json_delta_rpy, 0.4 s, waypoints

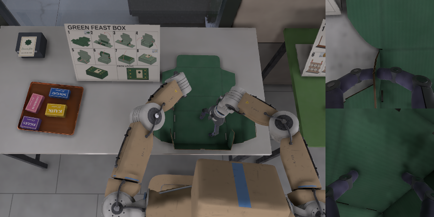R 418 -35 19, -13 25 -96, -89 -45 1, 76, tips 0 -46 146, 0 46 147. L 541 123 51, 16 -2 -99, 4 -100 3, 0, tips 0 2 128, 0 -12 129. Base. Camera 29 160 1297, 34 1 -94, 5 -100 1

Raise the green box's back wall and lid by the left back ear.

{"right": {"position": {"x": -1.1, "y": -1.1, "z": -11.0}, "rotation": {"roll": -0.1, "pitch": -0.5, "yaw": -0.2}, "grip": 0.48, "thumb": {"thumb_x": 0.0, "thumb_y": 1.2, "thumb_z": 0.5}, "index": {"index_x": 0.0, "index_y": -8.8, "index_z": 0.7}}, "left": {"position": {"x": -34.3, "y": -6.6, "z": 14.0}, "rotation": {"roll": 7.1, "pitch": -4.6, "yaw": 1.2}, "thumb": {"thumb_x": 0.0, "thumb_y": -13.0, "thumb_z": -11.0}, "index": {"index_x": 0.0, "index_y": 22.0, "index_z": -15.0}}, "base": {"forward": 0.3, "left": -0.2, "turn_left": 0.0}}
